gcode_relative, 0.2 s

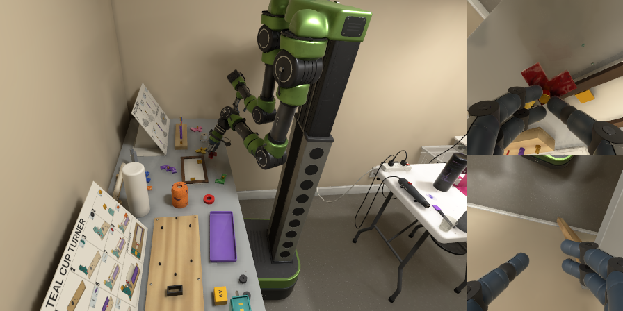R 161 -530 969, 0 1 -100, 91 42 0, 34, tips 0 -26 145, 12 25 146, -12 25 146. L 350 -126 913, 22 -29 -93, 56 82 -12, 2, tips 0 11 146, 12 -11 148, -12 -5 145. Base. Camera 346 1076 1726, -8 -82 -57, -100 5 8

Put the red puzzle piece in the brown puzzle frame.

T1 G91 G1 X0.0 Y0.0 Z0.0 A0.0 B0.0 C0.0 S34.3
T2 G91 G1 X2.6 Y16.4 Z5.8 A-9.0 B2.7 C14.7 S0.0
